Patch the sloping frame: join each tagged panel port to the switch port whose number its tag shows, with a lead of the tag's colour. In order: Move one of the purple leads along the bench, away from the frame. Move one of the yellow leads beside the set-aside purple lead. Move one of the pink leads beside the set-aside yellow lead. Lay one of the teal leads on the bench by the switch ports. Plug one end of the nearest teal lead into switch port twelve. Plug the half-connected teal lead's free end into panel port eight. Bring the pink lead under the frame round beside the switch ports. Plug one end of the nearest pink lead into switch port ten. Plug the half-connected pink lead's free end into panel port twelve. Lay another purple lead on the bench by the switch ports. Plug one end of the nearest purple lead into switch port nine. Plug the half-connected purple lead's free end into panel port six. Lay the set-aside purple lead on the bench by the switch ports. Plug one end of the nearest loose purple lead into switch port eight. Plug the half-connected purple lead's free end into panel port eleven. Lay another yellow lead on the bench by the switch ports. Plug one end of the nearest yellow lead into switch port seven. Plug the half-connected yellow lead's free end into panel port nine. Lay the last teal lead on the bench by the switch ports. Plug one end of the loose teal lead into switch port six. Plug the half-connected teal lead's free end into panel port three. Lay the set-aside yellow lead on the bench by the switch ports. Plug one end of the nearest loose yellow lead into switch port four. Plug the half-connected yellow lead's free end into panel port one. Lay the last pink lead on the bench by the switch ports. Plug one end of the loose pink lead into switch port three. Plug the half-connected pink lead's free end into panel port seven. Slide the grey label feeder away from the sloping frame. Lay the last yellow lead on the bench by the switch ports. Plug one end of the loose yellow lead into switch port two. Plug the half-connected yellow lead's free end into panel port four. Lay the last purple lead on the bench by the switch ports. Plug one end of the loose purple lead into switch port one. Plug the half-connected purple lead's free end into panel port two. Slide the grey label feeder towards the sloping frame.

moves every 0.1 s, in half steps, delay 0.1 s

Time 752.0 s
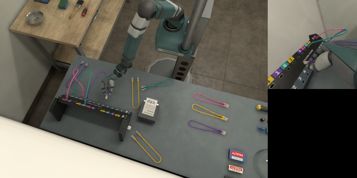C568 R447777352491545411401502511002t516534624i517558626m506545564e513680428

B443500501
B450500501
B462500501
B477500501
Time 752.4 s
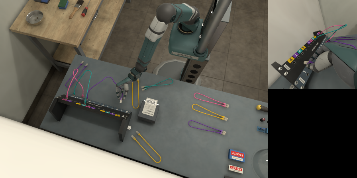C568 R470777345491545411401502511002t516534624i517558626m506545564e535680421

hold
hold
hold
hold
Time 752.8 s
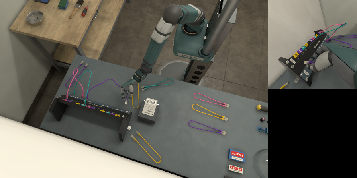C568 R475777343492545411401502510002t515534624i517558626m506545564e541680419

hold
hold
hold
hold
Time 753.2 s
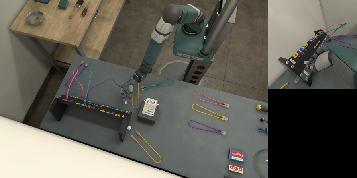C568 R476777343492545411401502510002t515534624i517558626m506545564e541680419

R486500504500502500500
R468500511500506500500
R448500520500508500500
R434498524500510500500
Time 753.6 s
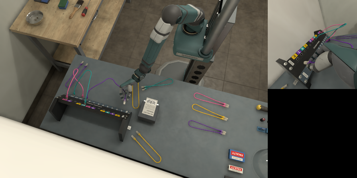C568 R472777344490545411401502512002t515534624i517558626m506545564e540681420

R421498529500512500500
R415500531500514500500
R413500532500512500500
R414500534501512502500t501510498i501490497
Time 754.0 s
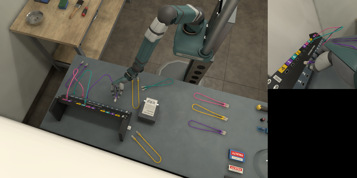C568 R459777348484545412402502519002t515534624i517558626m506545564e534684422

R418500532501512502500t501512497i501488496
R425500529500510500500t501513496i502486495m500500499
R442498523500508500500t501514495i502484494
R460498519500506500500t501512496i502486495
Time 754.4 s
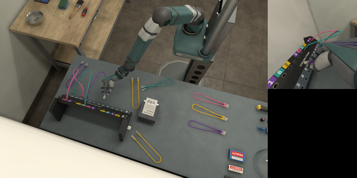C568 R440777354476545414404502527001t516535624i516559626m506545563e528689425

R479498512t500507498i501491497
R492500506
hold
Rm500500501
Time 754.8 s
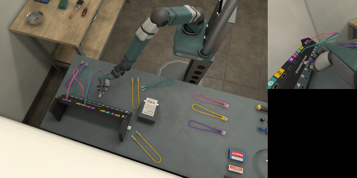C568 R435777356474545415405502530002t515535624i516559626m506545563e526691426

hold
B499500500
B491500499
B481500498
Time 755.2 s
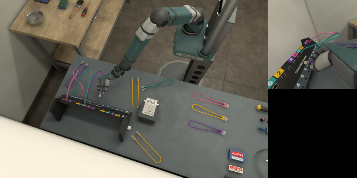C568 R435777356474545415405502530002t515535624i516559626m506545564e526691426

B476500497
B484500498
hold
hold
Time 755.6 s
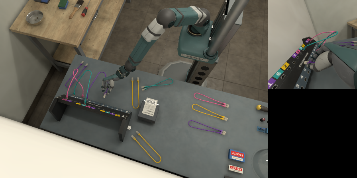C568 R442777355473545415405501531002t515535624i516559626m506545564e533691424

hold
hold
hold
hold
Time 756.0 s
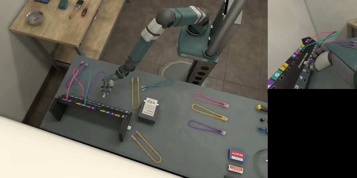C568 R441777355473545415405501531002t515535624i516559626m506545564e533691424

hold
hold
R490494494504500498500
R481488487506498495500
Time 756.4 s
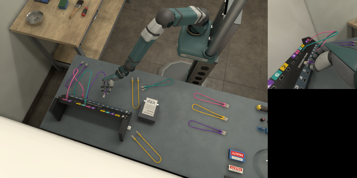C568 R441777355473546415405502531002t515535624i516559626m506545564e533691424

R471482476511498490500
R464476471513496490500
R458472467515496489500t501508498i502490497
R456474468514496487500t501510497i502488496
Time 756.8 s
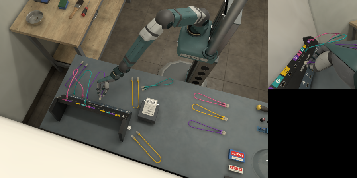C568 R435774350478554418404505529002t515535624i516559626m506545564e533692423

R465488468511496490500t501512496i502486495m500500499
R477504469506496495500t501513496i502485495
R486514476t501514495i502483494
R491512482t501509497i502488496
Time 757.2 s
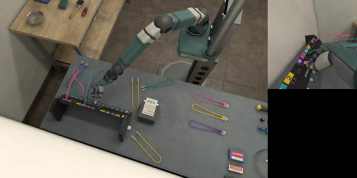C568 R429772343484560422404509527001t515536624i516558626m506545563e531698421

R496506491t501507498i502491497
hold
Rm500500501
Rt500508498i501491497
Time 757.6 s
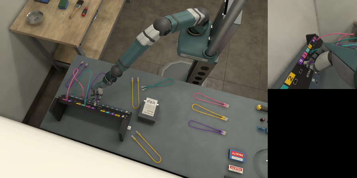C568 R428774341484560422404509526002t516535624i516558626m506545563e530701420

hold
hold
R497498499507498497500
R496498497513494494500
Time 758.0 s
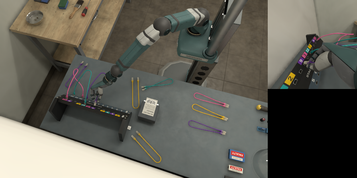C568 R428774341484560422404509526002t515535624i516558626m507545564e530701420

R496496497516494492500
R496498497517494490500
R496502497512496492500
R496506497505498497500
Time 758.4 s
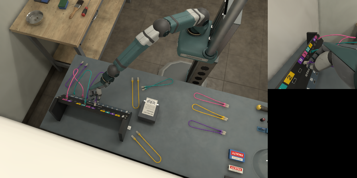C568 R427774340492570429404513523002t515535624i516558626m507545564e529703419

R497506499
hold
hold
R500498500
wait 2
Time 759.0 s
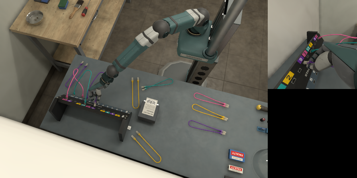C568 R427775340492570429403513523002t515535624i516558626m507545564e528705419

R498502501499504494500
R498504501498506490500
R497504499
R497502499499502498500
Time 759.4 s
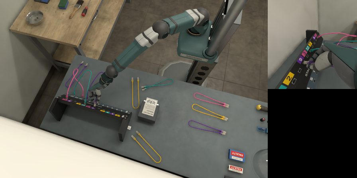C568 R427775340494570429405517525002t515535624i516558626m507545564e528706419

hold
hold
hold
R500500500499500498500
R499502498499502498500
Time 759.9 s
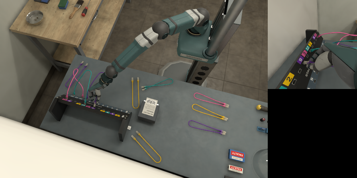C568 R426775340494570429405517526002t515535624i516558626m507545564e528707418

hold
R498502501
hold
R500500500
hold
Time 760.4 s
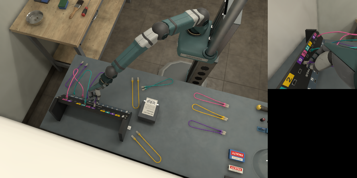C568 R426776340494570429405518526002t515535624i516558626m507545564e528708418

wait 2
R500500500t502508498
R500502500
hold
R498502501
R498502501
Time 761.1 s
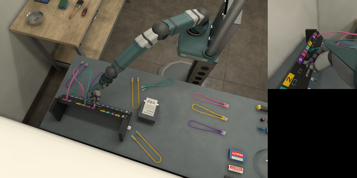C568 R426776339494570429405518526002t516535625i516558626m507545564e528708418

R497502499
R499502498
hold
hold
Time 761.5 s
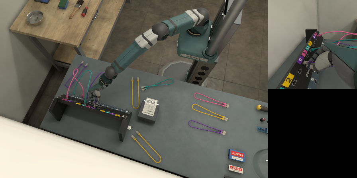C568 R426777339494570429405518526002t516535625i516558626m507545564e527709418

hold
hold
R497500499504496500500
R497498499509494500500
R497498499510494498500
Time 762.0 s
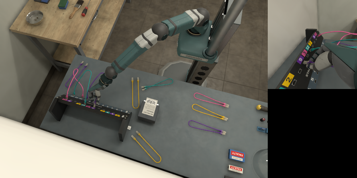C568 R426777339494570429405518525002t516535625i516558626m507545564e527710418

R496498500509494496500t500508498
R496498500509496496500
R497498499509496496500
R499498498507496497500
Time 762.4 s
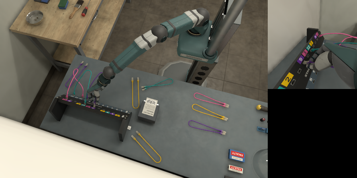C568 R425777339498575434404518523002t516535625i516558626m507545564e526714417

R499498498505496497500
R499498498504498498500
R498500496
hold
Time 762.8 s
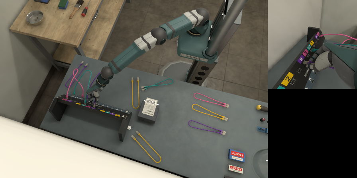C568 R425776339502578437404519521002t516535625i516558626m507545564e526718417

R501500497
R501500497500500500500
R501500497
hold
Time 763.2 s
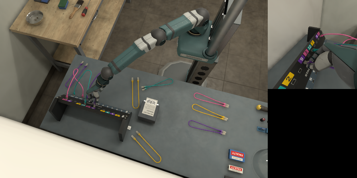C568 R425777338502578437404520521002t516535625i516558626m507545564e526720416

hold
hold
Rt500504499i500496499
Rt500499500i500499500
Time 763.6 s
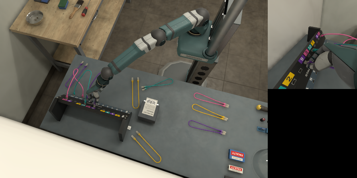C568 R425777338502578437404520521002t516535625i516558626m507545564e526720416

Rt500498500i500502500
Rt500496500i500504500
Rt500495499i500505499m500500502
Rt500497499m500499505
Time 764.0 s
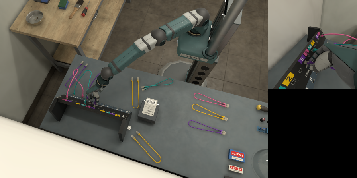C568 R425777338502578437404520521005t516532625i516560626m507545564e526720416

Rt500499500m500499504
Rm500498505
Ri499500500m500498504
Rm500499504
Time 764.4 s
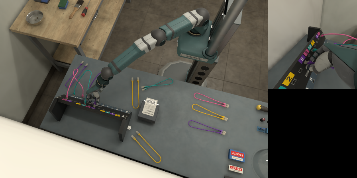C568 R425777338502578437404520521009t515530624i516565625m507543569e526720416

R501500502497500504500
R502500504494502507500i500499500m500501502
R505500506490502511500
R506500508489502514500m499501502
